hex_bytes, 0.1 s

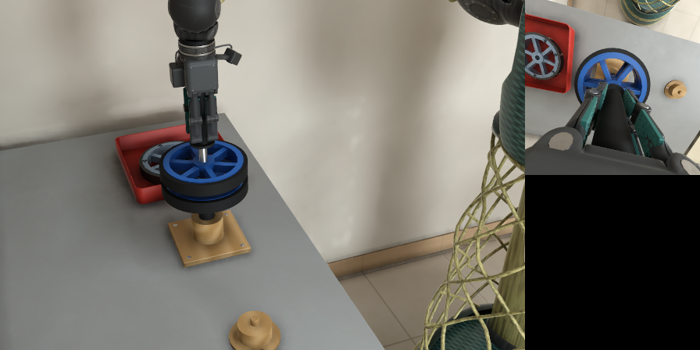R -116 602 1086, 0 100 0, 29 0 -96, 28. Camera 868, 0 55 84, 100 0 0

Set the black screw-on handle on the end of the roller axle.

800800800800800800D63
